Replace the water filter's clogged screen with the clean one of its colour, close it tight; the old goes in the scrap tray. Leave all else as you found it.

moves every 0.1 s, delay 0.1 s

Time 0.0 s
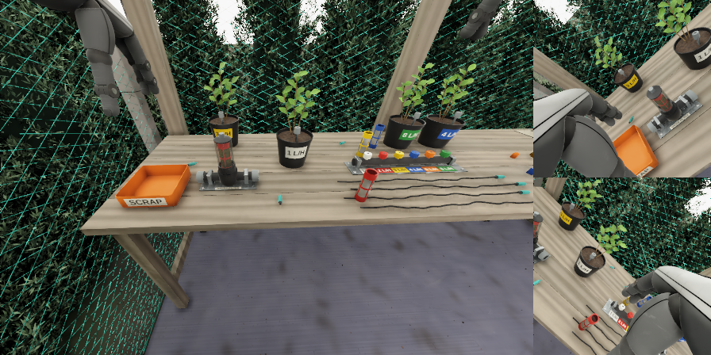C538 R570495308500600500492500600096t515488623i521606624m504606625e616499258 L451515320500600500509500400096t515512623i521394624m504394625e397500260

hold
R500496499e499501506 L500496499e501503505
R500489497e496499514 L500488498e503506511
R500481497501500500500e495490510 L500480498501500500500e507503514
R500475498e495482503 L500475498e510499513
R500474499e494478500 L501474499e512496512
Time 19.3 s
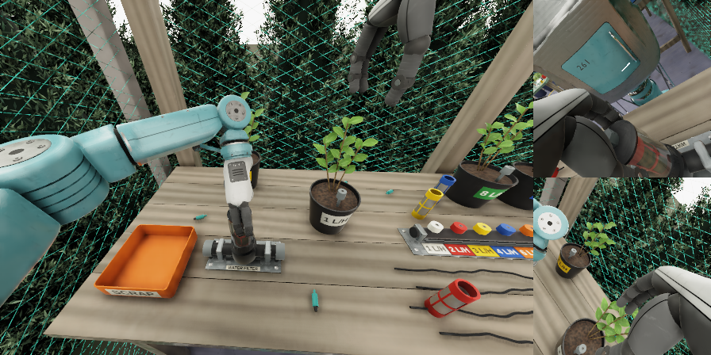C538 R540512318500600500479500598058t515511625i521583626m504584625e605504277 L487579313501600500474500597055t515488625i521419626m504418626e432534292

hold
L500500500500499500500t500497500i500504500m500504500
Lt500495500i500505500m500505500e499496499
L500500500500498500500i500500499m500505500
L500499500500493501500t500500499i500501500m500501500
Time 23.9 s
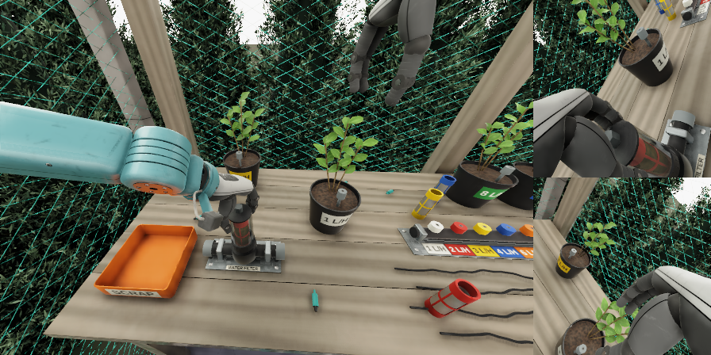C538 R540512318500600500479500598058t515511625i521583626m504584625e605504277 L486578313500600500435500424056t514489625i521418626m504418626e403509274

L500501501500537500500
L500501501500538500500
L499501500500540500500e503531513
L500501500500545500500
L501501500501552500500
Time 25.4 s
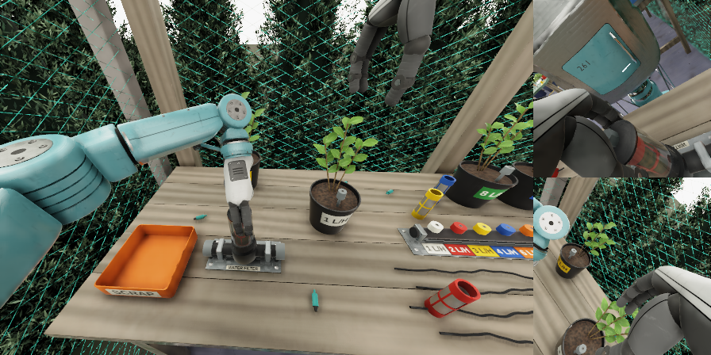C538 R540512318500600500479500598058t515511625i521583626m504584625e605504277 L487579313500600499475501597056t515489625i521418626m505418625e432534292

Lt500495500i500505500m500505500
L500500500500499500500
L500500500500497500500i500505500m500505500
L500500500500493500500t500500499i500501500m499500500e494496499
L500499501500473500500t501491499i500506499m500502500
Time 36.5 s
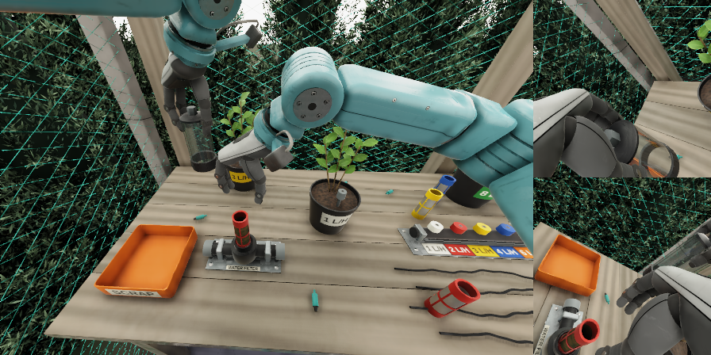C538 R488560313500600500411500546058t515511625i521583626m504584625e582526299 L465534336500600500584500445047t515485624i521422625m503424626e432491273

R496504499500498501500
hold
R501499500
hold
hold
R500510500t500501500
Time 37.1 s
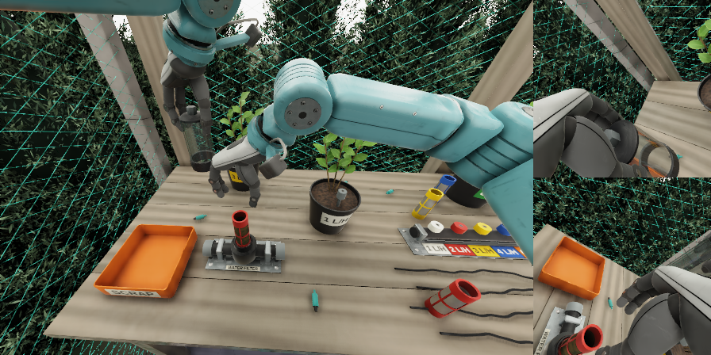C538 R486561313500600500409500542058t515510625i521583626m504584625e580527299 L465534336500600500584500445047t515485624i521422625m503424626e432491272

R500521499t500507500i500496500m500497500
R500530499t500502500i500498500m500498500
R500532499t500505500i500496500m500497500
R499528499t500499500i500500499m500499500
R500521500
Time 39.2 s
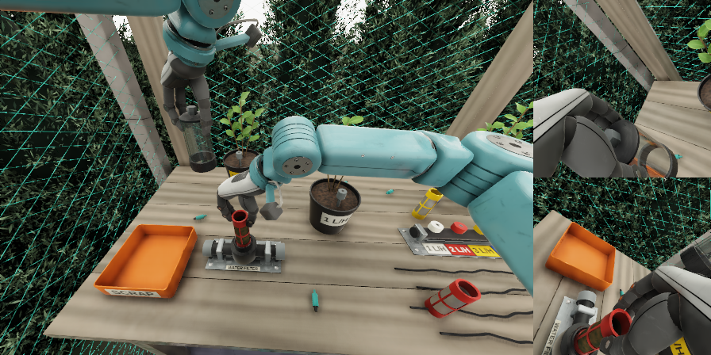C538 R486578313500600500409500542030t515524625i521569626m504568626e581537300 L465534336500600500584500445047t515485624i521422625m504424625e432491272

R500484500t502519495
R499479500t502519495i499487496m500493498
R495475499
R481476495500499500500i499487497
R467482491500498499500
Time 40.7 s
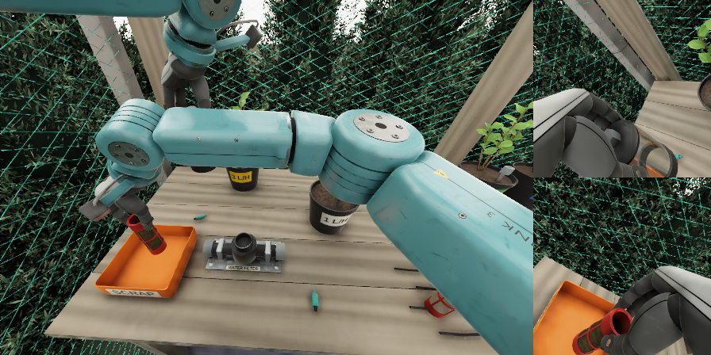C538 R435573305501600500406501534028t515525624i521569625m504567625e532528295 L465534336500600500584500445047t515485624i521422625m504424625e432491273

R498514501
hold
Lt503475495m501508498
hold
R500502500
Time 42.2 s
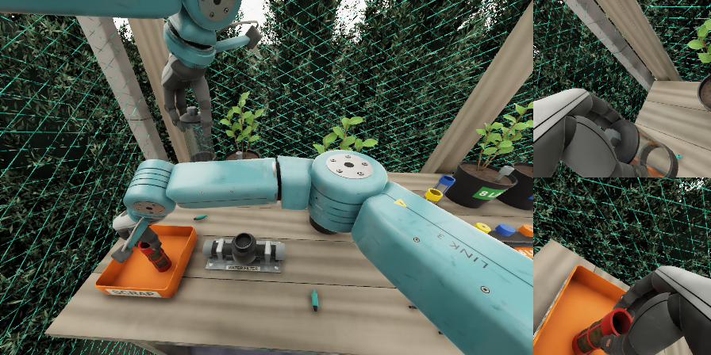C538 R433593305500600501406500534028t515525624i521569625m504567625e529542295 L465534336500600500584500445047t515485624i521422625m504424625e432491273

Rt501515497i499490498m500495499
R500501500499499500500t500505499i500497499m500498499
R500500500t500499500i500501500m500501500
R500500500500500500500t500499500
R500498500t500499500i500502500m500502500
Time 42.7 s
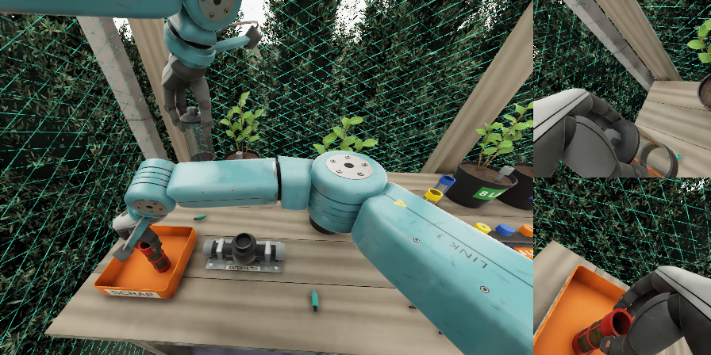C538 R433593305500600500406500533031t515523625i521570625m504568625e529542295 L465534336500600500584500445047t515485624i521422625m504424625e432491273

R500491500t500498500i500502500m500503500
R500481500t500495500i500506500m500506500
R503468500t500490500i500510500m500511500
R508460500t500489500i500510500m500511500
R524464498500499500500i500507500
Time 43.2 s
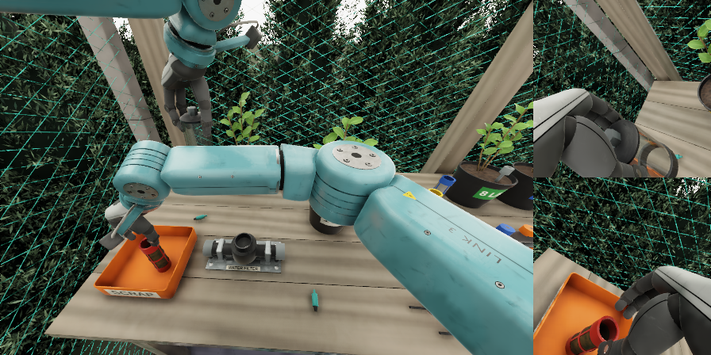C538 R434583305500600500406500533048t515515625i521578626m504578625e529538295 L465534336500600500584500445047t515485624i521422625m504424625e432491273

R541474497t500497500e540482514
R553485498500498500500e552483514
R557495497e556490511
R558499496499498499500e557496507
R558501496499498499500
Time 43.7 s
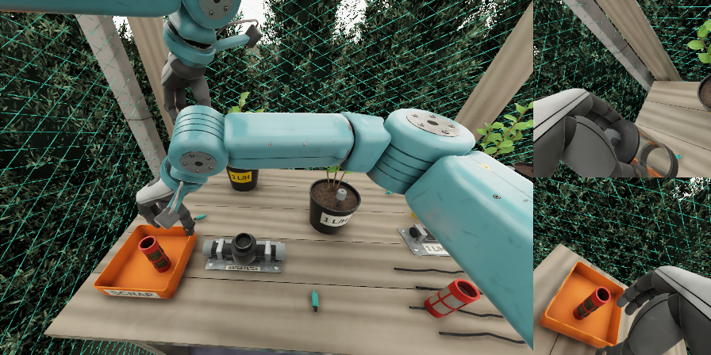C538 R458573303499600501405499531057t515510625i521583626m504583625e551529301 L465534336500600500584500445047t515485624i521422625m504424625e432491273

R558500497499498499500
R559500496499498499500
R559500496499498499500
R558500496500498499500e558502484
R558501495500498500500
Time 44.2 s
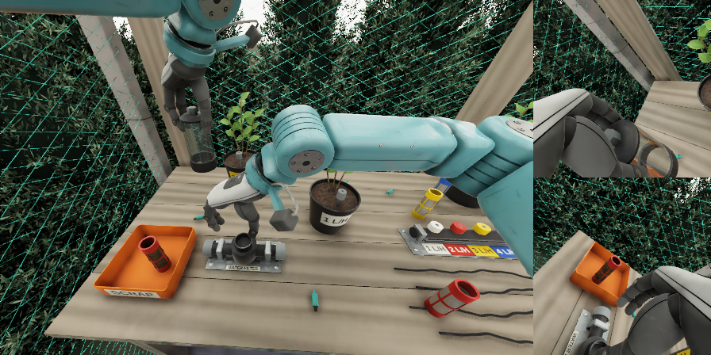C538 R489572301500600500404499528057t515511625i521583626m504583625e581531300 L465534336500600500584500445047t515485624i521422625m504424625e432491273

R558501494499497499500
R558501493
R558502493499498499500
R558502492500498500500
R557502491499498500500
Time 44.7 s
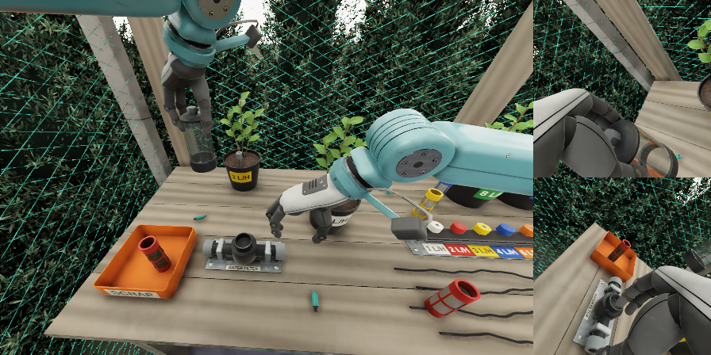C538 R519573298500600501403499524057t515511625i521583626m504583625e611535284 L465534336500600500584500445047t515485624i521422625m504424625e432491273

R557503490499498499500e542505447
R557503489499498499500e536502443
R557503488499498499500
R557503488500498500500
R557504488500497500500
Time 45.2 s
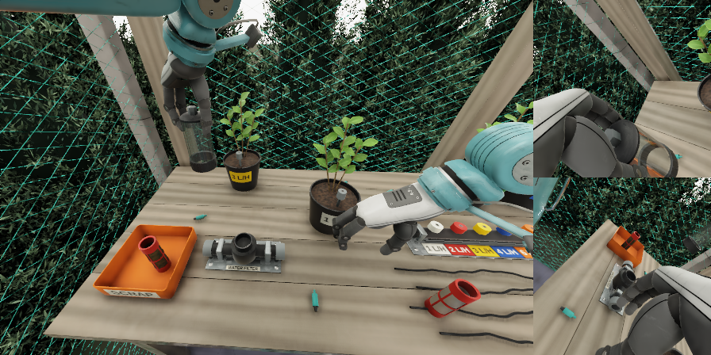C538 R549574292500600500402500521057t515511625i521583626m504583625e632538256 L465534336500600500584500445047t515485624i521422625m504424625e432491273

R558504488
R558503488499498499500 Lm500507499
R557503488499498499500
R555503489499498499500
R552503490500498499500e498505469
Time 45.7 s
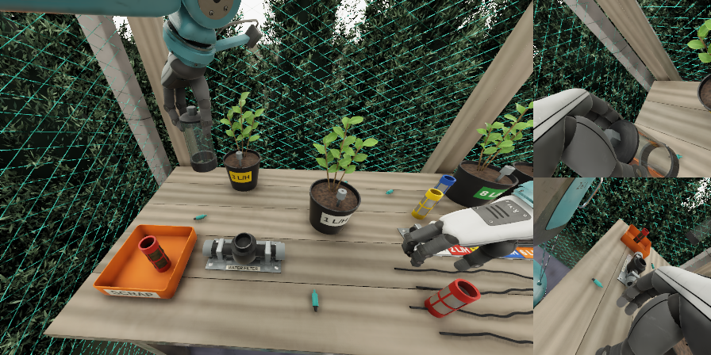C538 R580575286499600500401499517057t515511625i521583626m504583625e637539226 L465534336500600500584500445047t515485624i521422625m504424625e432491273

R542503491e497504479
R530502494499499500500
R517502497
hold
R501500500500500499500
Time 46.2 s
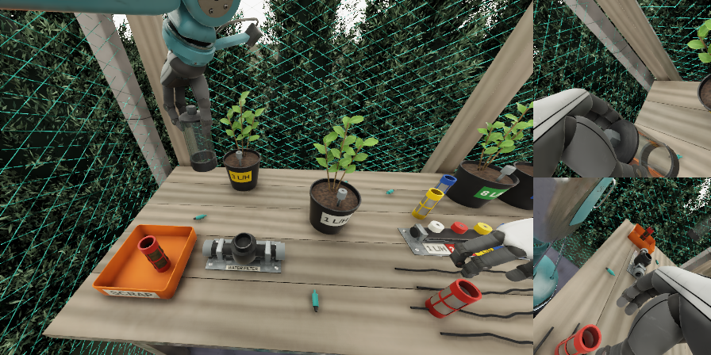C538 R596576282499600500401499515057t515511625i521583626m504583625e636540214 L465533336500600500584500445047t515485624i521422625m504424625e432490272

R500500500
R500502500t500502500i500498500m500498500
R500511499t501505500i500497500
R500521498t500502500i500498500
R500529498t500505500i500497500m500498500
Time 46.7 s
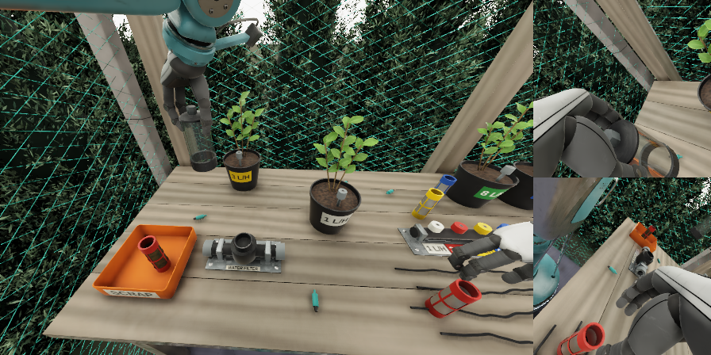C538 R596579282500600500401500515053t515513625i521581626m504581625e636540214 L465533336500600500584500445047t515485624i521422625m504424625e432490272

R499532498t500499500i500499500m501500500
R500528499i500501500
R500521500i500501500
R500511501
R500504500
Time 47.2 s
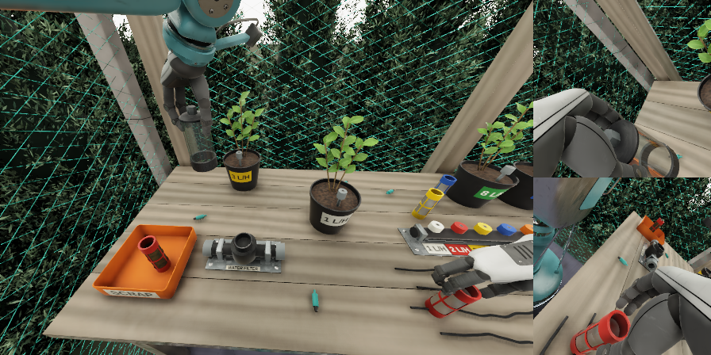C538 R596593281500600500401500515053t515513625i521581626m505581625e636539213 L465533336500600500584500445047t515485624i521422625m504424625e432490272

hold
hold
Rt500503500i500497500m499497500
R500500500t500505500i500495500m499495500
Rt500505500i500495500m500495500
R500501500t500505500i500495500m500495500
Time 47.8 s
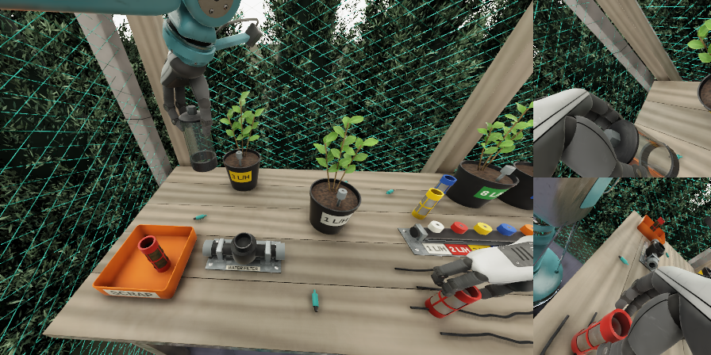C538 R596593281500600500401500515046t515516625i521577626m504577625e636539213 L465533336500600500584500445047t515485624i521422625m504424625e432490272

Rt500505500i500494500m500495500
Rt500505500i500494500m500495500
Rt500505500i500494500m500495500
R500501500t500505500i500494500m500495500
Rt500501500i500499500m500495500
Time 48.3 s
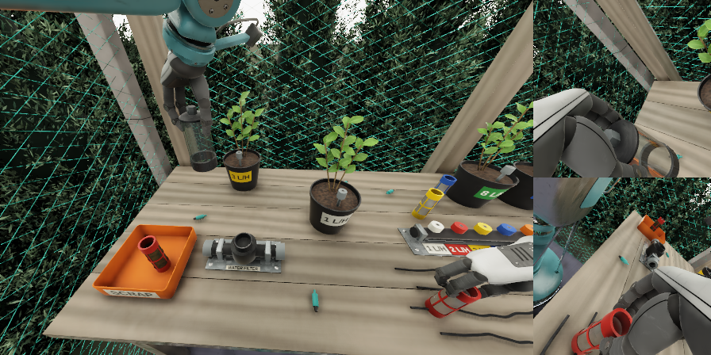C538 R596593281500600500401500515032t515522625i521569626m504570625e636539213 L465533336500600500584500445047t515485624i521422625m504424625e432490272

R500499500m500495500
R500491500t500504499i500497499m500499500
R499481500t501511498i500492499m500499499
R495468501t501518496i499489497m500496498e501504501
R488460503t502522494i499486496m500494497
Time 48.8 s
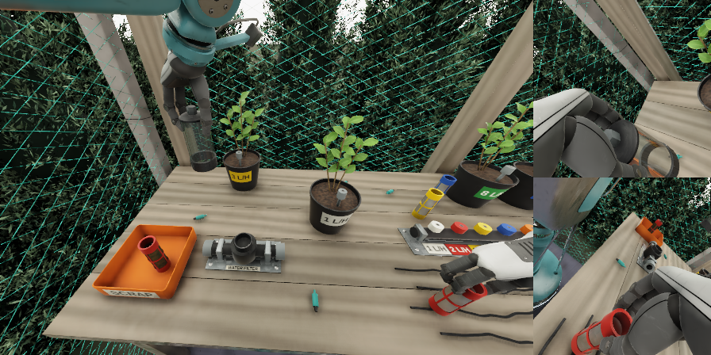C538 R596588281500600500401500515029t515523625i521568626m504567625e636539213 L465533336500600500584500445047t515485624i521422625m504424625e432491272

R472465507t501515496i499490497m500496498
R456476510500501500500t501515496i500490497
R447487513500502500500t501514497m501496499
R444494514500503501500t501516496i499489497m501495499
R443497514t502518496i499488497
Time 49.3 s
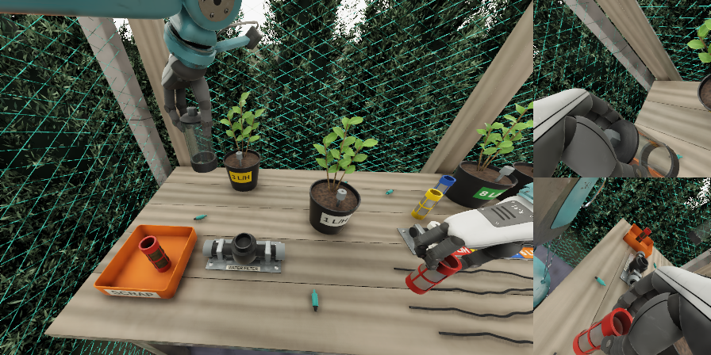C538 R576575286501600500401501516028t515524624i522567625m504567625e637540225 L465534336500600500584500445047t515485624i521422625m504424625e432491273

R443498514500502501500t502520495i499486496m500494498
R443497515500502501500
R443496515501503501500
R443495516e475496561
R443494517500502500500e468492561
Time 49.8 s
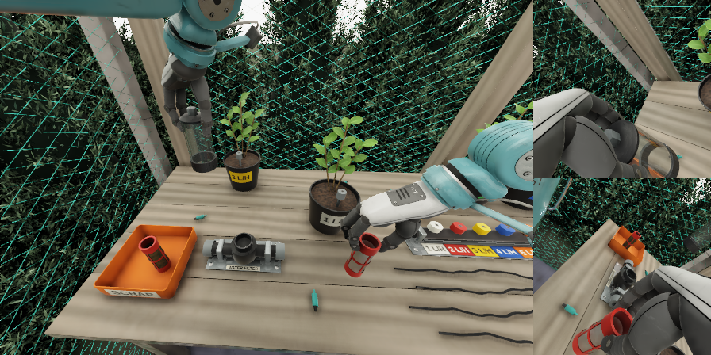C538 R545573294500600500402500521028t515524624i522567626m504567625e632539255 L465534336500600500584500445047t515485624i521422625m504424625e432491273

R443494518500502500500e462489557
R444493518501503501500
R444492518501503501500
R444492519
R445492520500502500500
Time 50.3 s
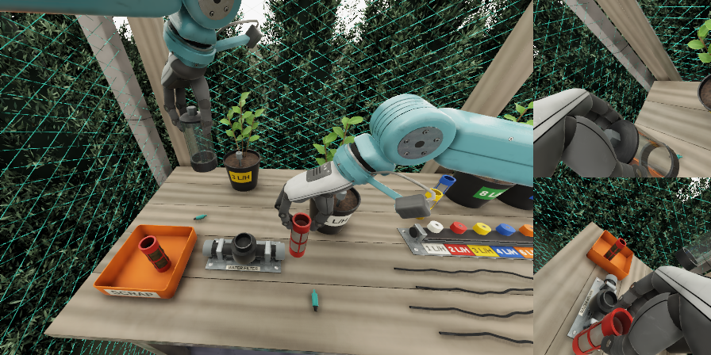C538 R515569303500600500403500524028t515524624i522567625m504567625e611534284 L465534336500600500584500445047t515485624i521422625m504424625e432491273

R446493520501503501500e449489528
R448497519501503501500e451490522
R452503518
R469513513
R486520507501501500500
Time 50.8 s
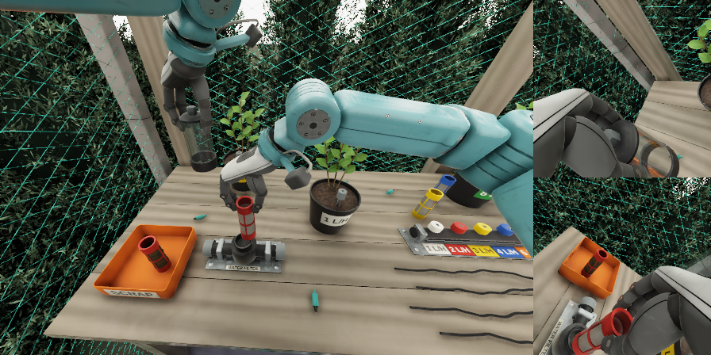C538 R488567312500600500404500527028t515524624i522567626m504567625e585529298 L465534336500600500584500445047t515485624i521422625m504424625e432491272

R497516503
Rt502514497i499490498m501495499
Rm501495498
hold
Ri499489497
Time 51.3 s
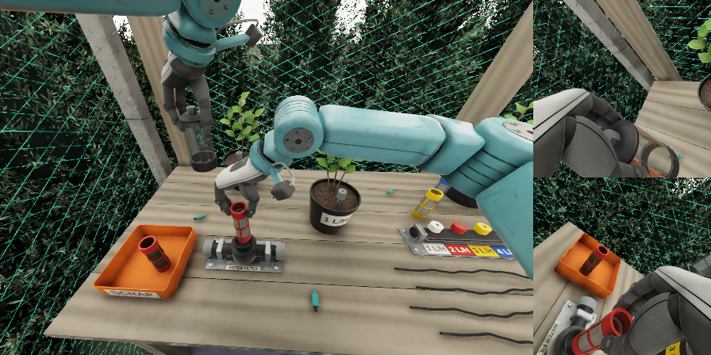C538 R486572313500600500404500528028t515524625i521568626m504567625e581532300 L465534336500600500584500445047t515485624i521422625m504424625e432491272

R499502499
R498504498
R499505499
R500505500
R500508500
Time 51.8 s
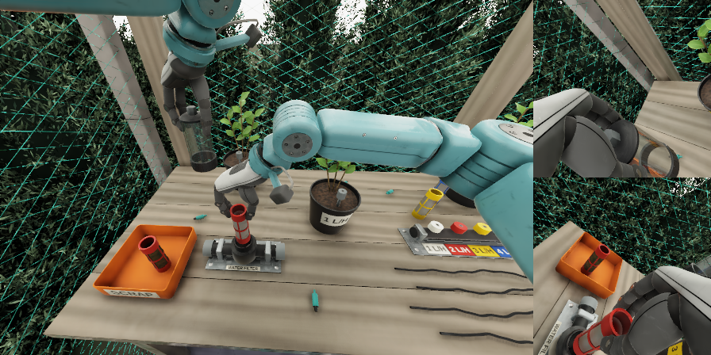C538 R486574313500600500404500528028t515524625i521567626m504567625e581533300 L465534336500600500584500445047t515485624i521422625m504424625e432491272

R500510500
R500511500
R501513500t501517496i499489497m500496499
R501513501t501519495i499488496m500496499
Rt501521494i499487496m500495499
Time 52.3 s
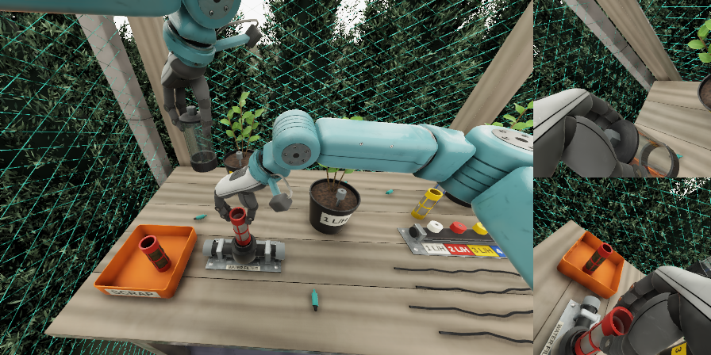C537 R486577312499600501404499528028t516524625i521567625m504566624e581535301 L465534336500600500584500445047t515485624i521422625m504424625e432491273

Rt501520495
hold
R502506503
R502499503
R501493502
R500493501
R500495500t500514497i499490498m500497499
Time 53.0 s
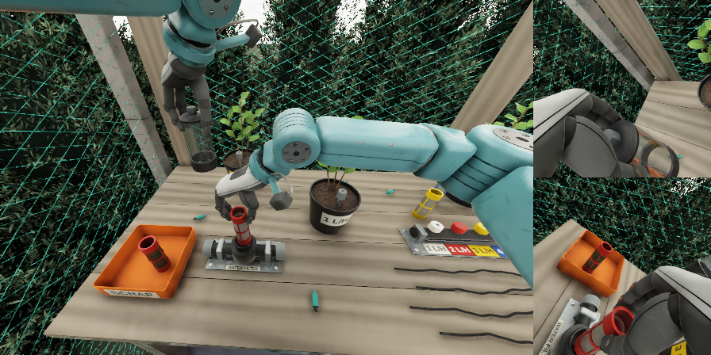C538 R486576312500600500404500528028t516524624i521567625m504566625e581534300 L465534336500600500584500445047t515485624i521422625m504424625e432491272

hold
hold
R500500501498500502500m501496499
R501500501495500503500
R501501502494500503500e504503499
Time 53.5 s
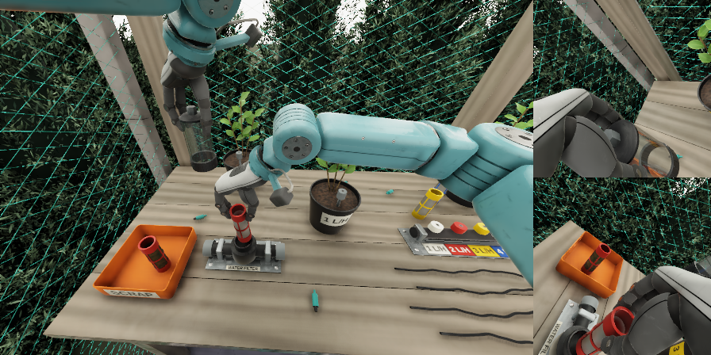C538 R486575313499600499404499528028t515524624i521567626m504567625e581534300 L465534336500600500584500445047t515485624i521422625m504424625e432491272

R501501503495500503500
R501502502497500502500
R500505500
R500508500
R500511499
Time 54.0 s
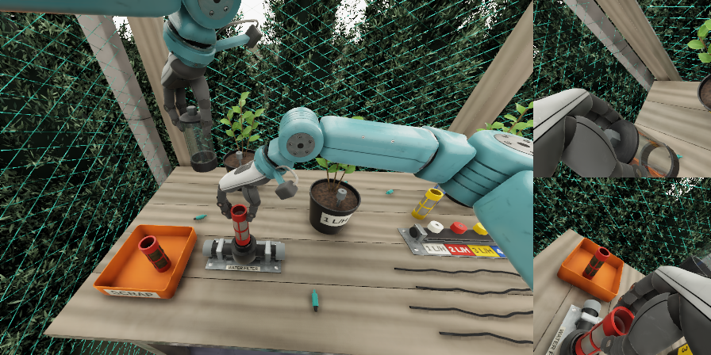C538 R486576313495600492404497528028t515524625i521567626m504567625e583536300 L465534336500600500584500445047t515485624i521422625m504424625e432491273

R500512500
R500510500
R500506500
Rt502516496i500489497
Rt502517496i500488497m500495498
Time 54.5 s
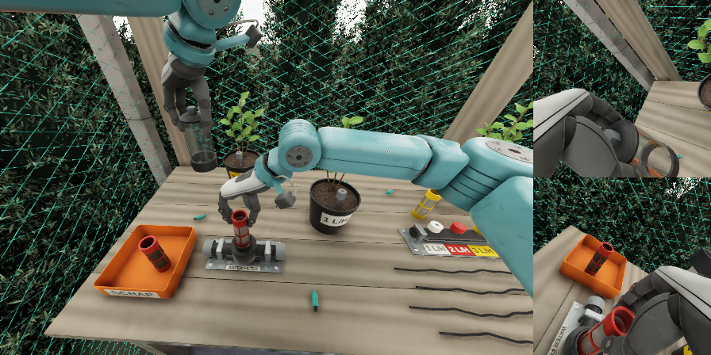C538 R486581313495600492404497528028t515524625i521567626m504567625e583539300 L465534336500600500584500445047t515485624i521422625m504424625e432491273

Rt502519495i499487496
Rt501515496i499490497
Rt500505499i500497499m500499500
R500502500t500499500i500501500m500501500
Rt500499500i500502500m500502500
R500500500t500499500i500502500m500503500
R500492500t500498500i500502500m500503500
R500482500t500495500i500507500m500506500
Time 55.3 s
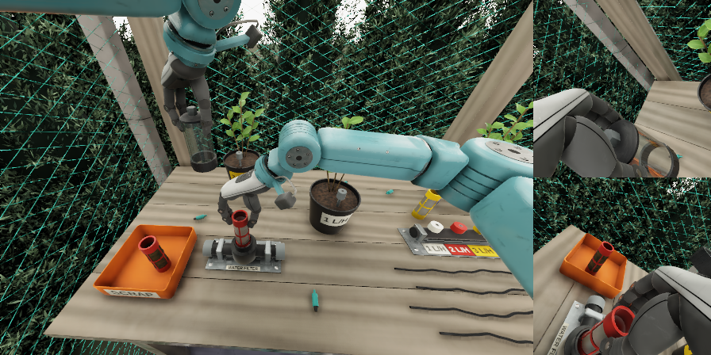C538 R486581313495600492404498528032t515521624i522569625m504568625e583539300 L465534336500600500584500445047t515485624i521422625m504424625e432491273

R500470499t500490500i500511500m500511500
R503462498500499500500t500490500i499512500m500512501 L501500499
R516462492502496499500 L509504491500499500500
R530468486505493498500t500497500e525481489 L518509481500497500500
R541481480506490497500 L529514471500494500500
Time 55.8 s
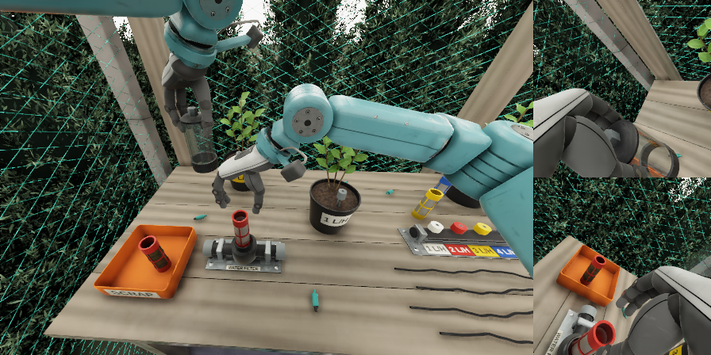C538 R489566312496600493403498526056t515511625i521582626m504582626e585532299 L466535334500600500584500446047t515485624i521422625m504424625e432490272

R547493477505488497500 L535517464500492500500
R550500476503487498500 L536520462499492500500
R551501476501487499500 L533521465499493500500
R550501476499487499500 L523522475499495500500e519501501
R550501477499487499500 L513521486500497500500
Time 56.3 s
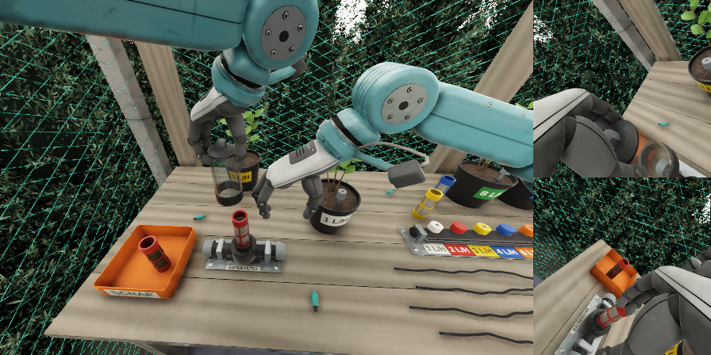C538 R513560300499600501400499505058t515510625i521583626m504583626e605532288 L483544317500600500590500457047t515485624i521422625m504424625e441490273

R548501478499488499500e536507466 L504514495
R545500479499489499500e532504465
R536500483499491500500
R525501488499493500500
R513501494
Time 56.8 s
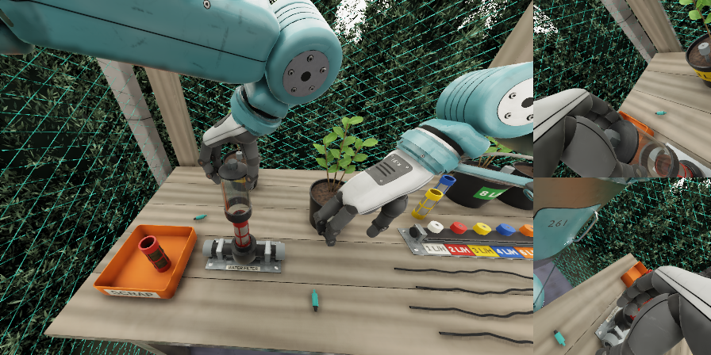C538 R537560289499600501401499485058t515510625i521583626m504583626e623536271 L486550313500600500591500459047t515485624i521422625m504424625e444490273

hold
R501500500
hold
R500500500 L501500500
L502504499
L502510498
